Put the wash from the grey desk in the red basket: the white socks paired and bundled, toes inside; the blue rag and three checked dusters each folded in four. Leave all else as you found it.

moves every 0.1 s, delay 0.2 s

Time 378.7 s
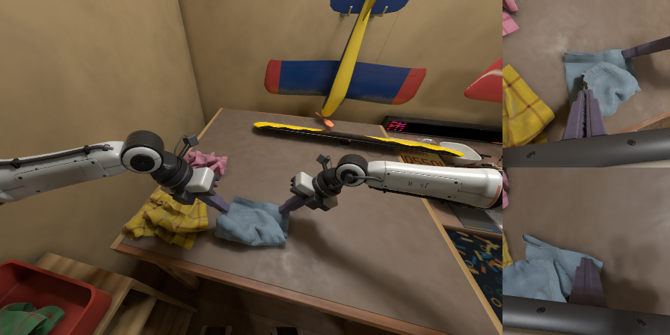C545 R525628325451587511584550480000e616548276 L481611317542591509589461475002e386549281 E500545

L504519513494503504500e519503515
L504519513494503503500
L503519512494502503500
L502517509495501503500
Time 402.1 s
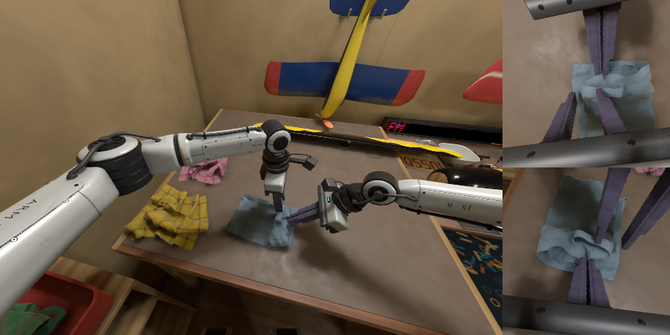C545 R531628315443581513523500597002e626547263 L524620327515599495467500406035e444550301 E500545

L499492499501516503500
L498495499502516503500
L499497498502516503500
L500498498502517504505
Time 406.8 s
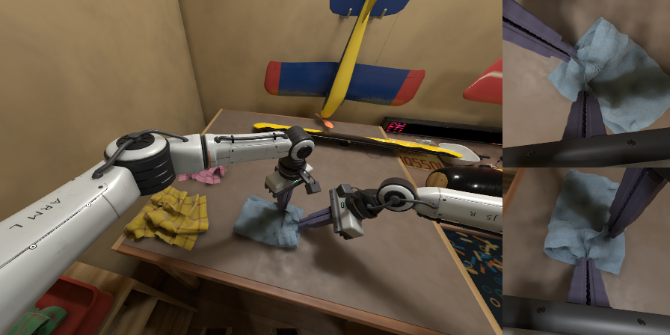C545 R539629312443581513523500597002e629546256 L525625326500600500415500448002e456548300 E500545

hold
R500499500 L499499500500499500500
R502496500499500499500 L496493500500496500500
R503492500499500497500 L492487499500492500500
R503490500499500495500 L488482499500488500500
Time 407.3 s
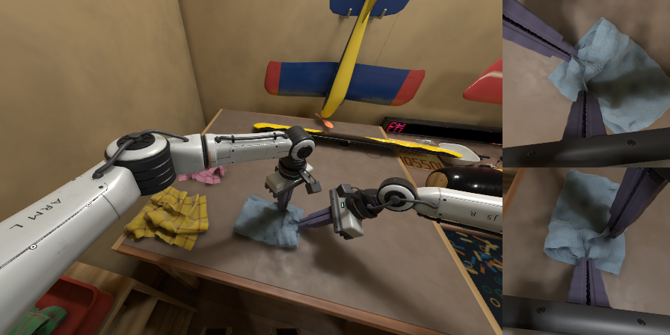C545 R540628312444582513523500597002e629546256 L524623326500600500417500444002e455547300 E500545

R503488500499500495500 L487480499500487500500
R503489499499500495500 L488481500500488500500
R503491499499500496500 L490484500500490500500
R501495500 L495492500499494500500
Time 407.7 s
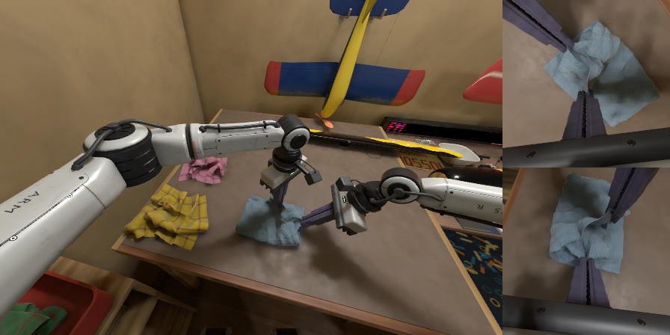C545 R541623312450586512523500597002e629544257 L520615326500600501428501431002e448543302 E500545

L498498500
hold
hold
hold
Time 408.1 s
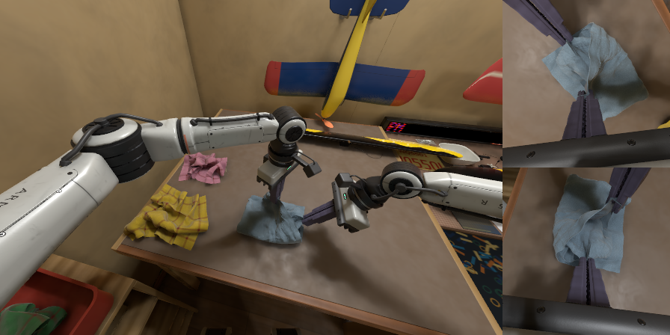C545 R541622312451586511523500597002e629543257 L518613326500600500431500427002e447542302 E500545

hold
R506485498499500496500 L499489495500504500500e498491501
R512470497498500493500 L497476489500508500500e493483502
R516459496498500491500e503482497 L494467485501512500500
R517455495498500491500e501480497 L493465484500514501500
R517457496498500491500e500482499 L493466484499515501500e493486500
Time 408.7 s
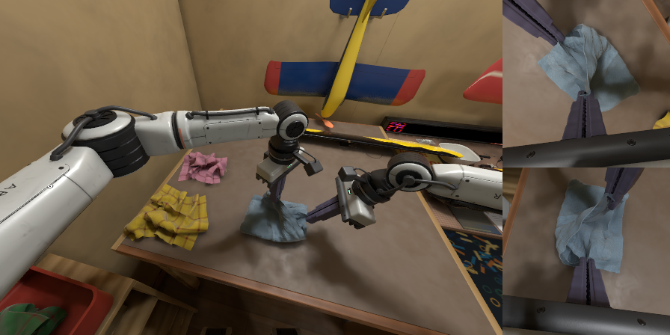C545 R545613311457590510523500597002e630538256 L517606322501600500425501434002e444535302 E500545

R515463496498500493500e499486501 L493470484499515500500e490490499
R511467496498500494500 L493472485499516500500
R510469495498500495500 L493473485500517500500
R509472493499500496500 L493475485500517501500
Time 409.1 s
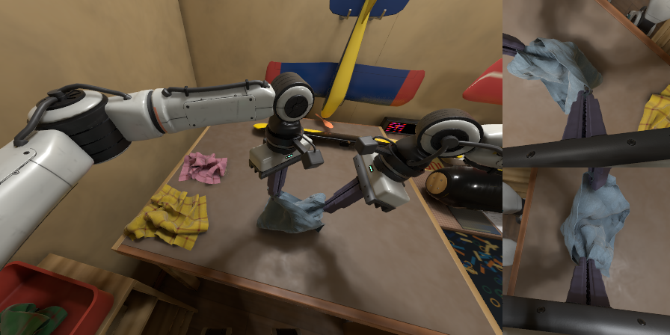C545 R552593308469595508523500597002e630532255 L514590315500600500410500456002e440530302 E500545

R507474491499500496500 L493477486499517501500
R506476490499500496500 L493477487499518500500
R506477490499500496500 L492478487500519500500
R506478489499500497500 L492480487500518500500e493485497
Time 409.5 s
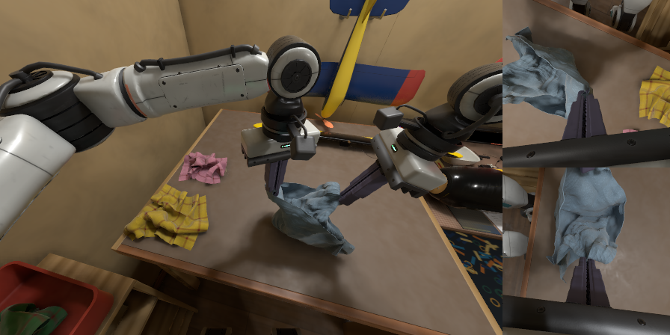C545 R556581305475597506523500597002e630528254 L511579308500600500402500481002e437525301 E500545

R505480489499500497500 L492481488500518500500e492478495
R505482489 L492483490499518500500e492484496
R505483489499499498500 L491485490499518500500e493490497
R505484489 L490485491500518501500e491488496
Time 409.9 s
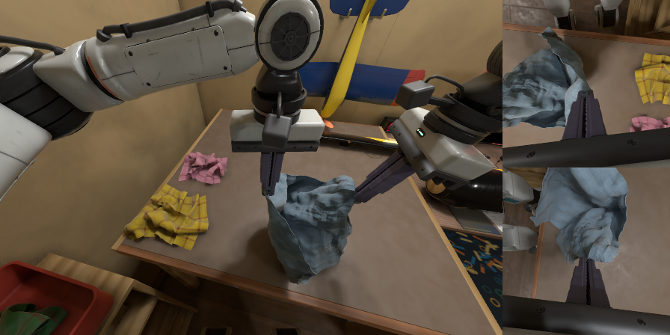C545 R558572300479598506523499597002e631526253 L507571303500600500400500510002e433518300 E500545

R504484489499500499500 L489485491500518501500e489484494
R504484488499500499500 L487486491499518500500e488489495
R504485488499500498500 L486487493499518500500e486489494
R504487488 L486488494500518500500e486487493
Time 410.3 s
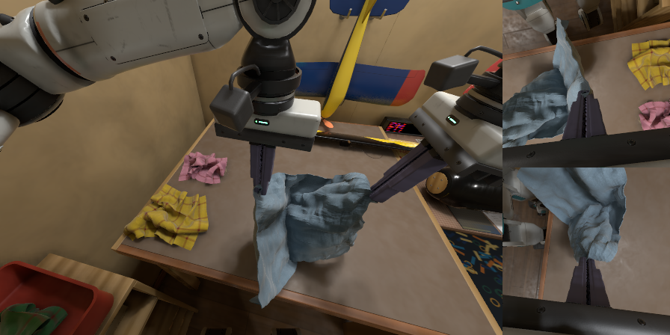C545 R560566296481598505523500597002e631524251 L503565299500600500406500534002e428513298 E500545

R503488487 L485489494500518500500e486491494
R503489487 L485490495500517500500e487497496
R503491487500500499500 L485491497499517501500e487496495
R502493488 L485493499499517501500e487492493
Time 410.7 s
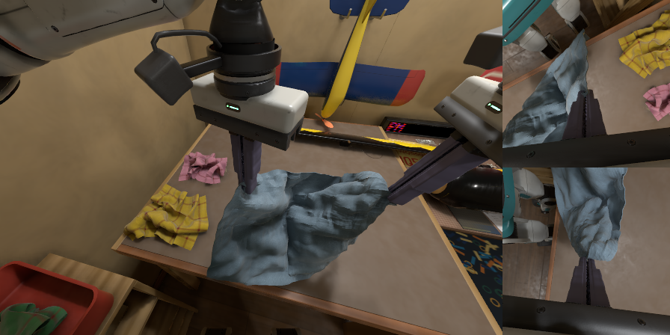C545 R561560290482598504523500597002e632523249 L496560297500600500419500558002e422509295 E500545

R502495489 L485495500500517500500e485496494
R502496489499500500500 L485497501500518500500
R502497489 L484498503500519500500
R502498490 L484498504500518500500
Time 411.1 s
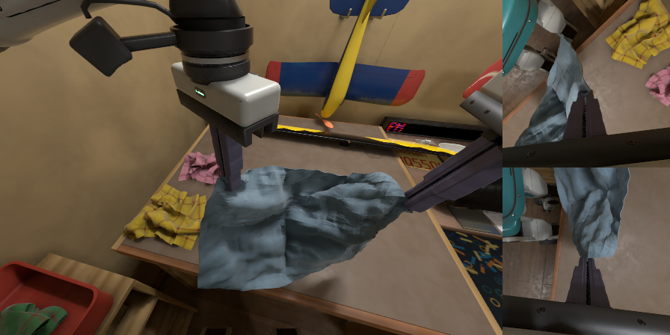C545 R562557285483598504523500597002e632522246 L490557296500600500437500578002e416508293 E500545

R502499490 L484498503500517501500
R501499492 L487499502500515501500
R501499494 L490499502500512501500
L494500502500507500500
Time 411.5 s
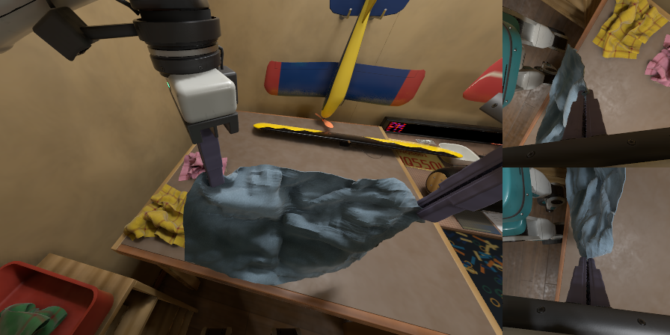C545 R563556280483598504523500597002e633523244 L483556298500600500460500592002e411512292 E500545

R500500499
L500500500
hold
hold
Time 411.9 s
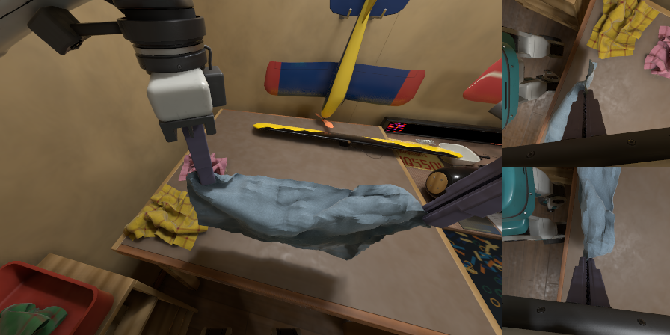C545 R563556279483598504523500597002e633523244 L480556298500600500468500595002e410512292 E500545

hold
hold
hold
hold
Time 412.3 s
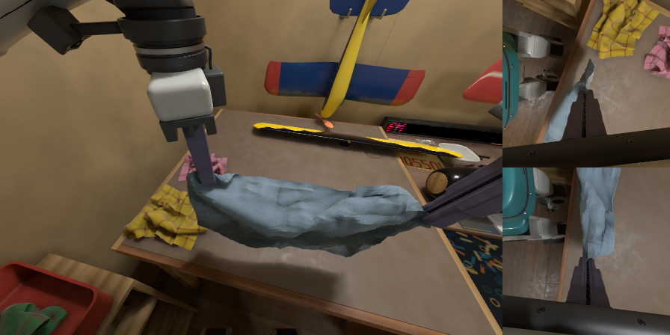C545 R563556279483598504523500597002e633523244 L480556298500600500468500595002e410512292 E500545

hold
hold
hold
hold
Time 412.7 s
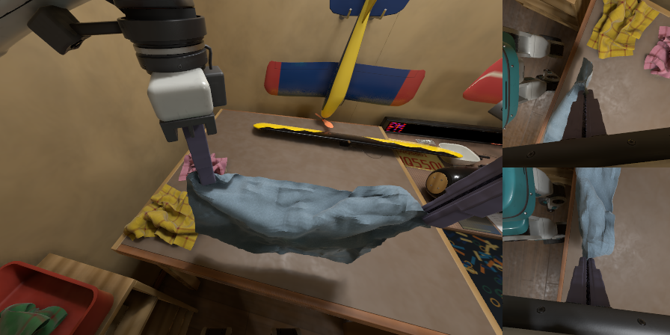C545 R563556279483598504523500597002e633523244 L480556298500600500468500595002e410512292 E500545

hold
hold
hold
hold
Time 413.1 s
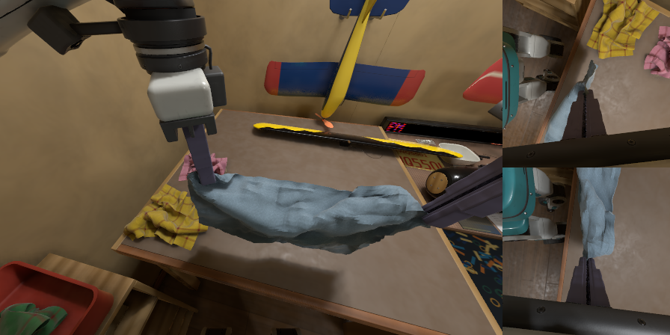C545 R563556279483598504523500597002e633523244 L480556298500600500468500595002e410512292 E500545

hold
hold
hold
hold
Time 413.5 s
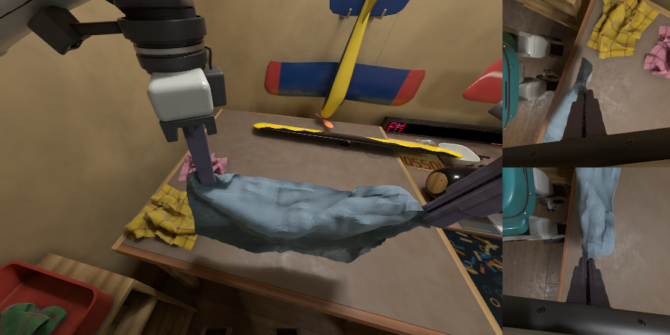C545 R563556279483598504523500597002e633523244 L480556298500600500468500595002e410512292 E500545

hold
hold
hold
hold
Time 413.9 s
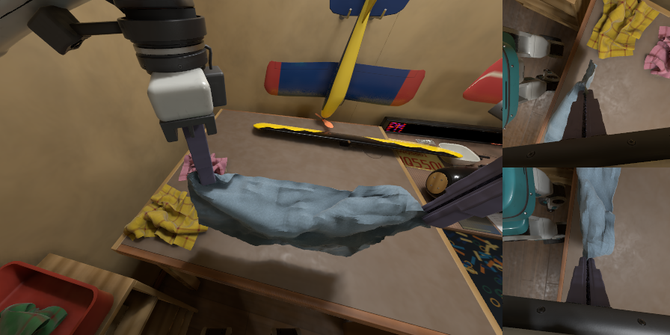C545 R563556279483598504523500597002e633523244 L480556298500600500468500595002e410512292 E500545

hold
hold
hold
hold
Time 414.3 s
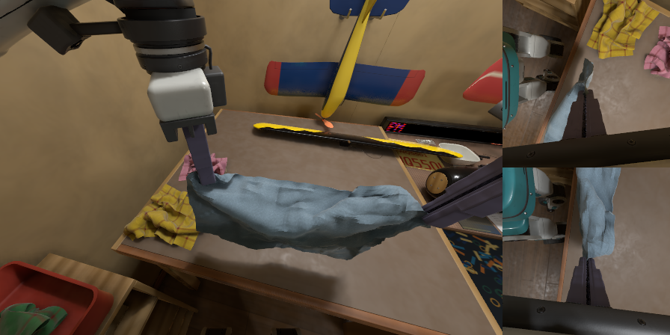C545 R563556279483598504523500597002e633523244 L480556298500600500468500595002e410512292 E500545

R502505495500500501500 L499499496
R505510490501500502500 L498498493
R507514487501500503500 L499497490e497493496
R508516486500500504500 L499496489e497493496
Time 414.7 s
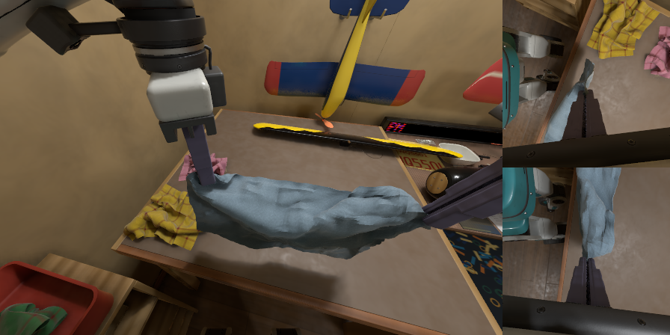C545 R564558277481598505523500597002e635526240 L480556297500600500468500595002e409512292 E500545

R507515486500500503500 L498497490
R506512489500500502500 L499498492
R503507494500500501500 L499499495
hold
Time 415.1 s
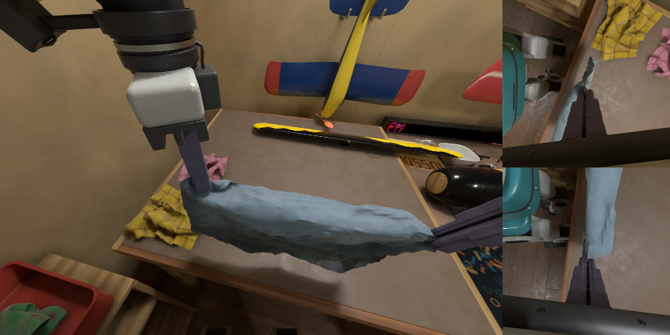C545 R567564271477597505523500597002e637533228 L479554293500600500468500595002e408510291 E500545

hold
hold
hold
hold
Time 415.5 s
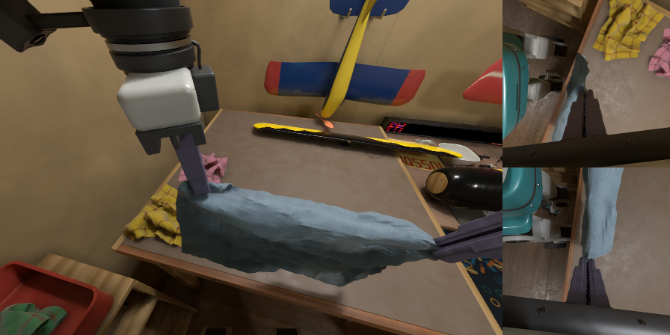C545 R567565270476597505523500597002e637534227 L479554292500600500468500595002e408510291 E500545

hold
hold
hold
hold
